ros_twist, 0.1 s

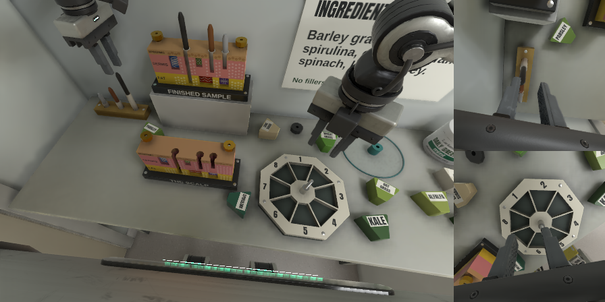R 344 -167 166, 0 1 -100, -55 -83 -1, 35. L 528 331 189, 0 0 -100, -99 15 0, 26. Base. Head 5 57. Camera 109 6 481, 54 5 -84, 9 -100 0

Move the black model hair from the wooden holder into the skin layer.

right_twist: {linear: {x: -0.002, y: -0.002, z: -0.004}, angular: {x: 0.00, y: 0.00, z: 0.00}}
right_gripper: {position: 0.035}
left_twist: {linear: {x: 0.013, y: 0.013, z: -0.031}, angular: {x: -0.03, y: -0.05, z: 0.19}}
left_gripper: {position: 0.026}
cmd_vel: {linear: {x: 0.000, y: 0.000}, angular: {z: 0.00}}
head: {pan: 0.00, tilt: 0.00}
